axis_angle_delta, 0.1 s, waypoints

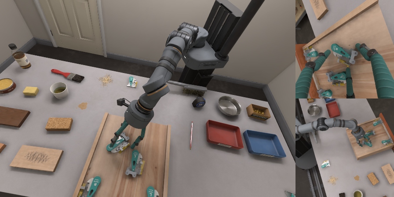R 622 555 114, 42 21 -88, -2 -97 -24, 93. Base. Camera 646 789 740, -24 -56 -79, -96 23 13

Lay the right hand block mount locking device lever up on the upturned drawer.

position: -1.1 -0.5 3.5; rotation: 0.26 -0.13 -0.96 0.3; gripper: 12.8
base: 0.0 0.0 0.0
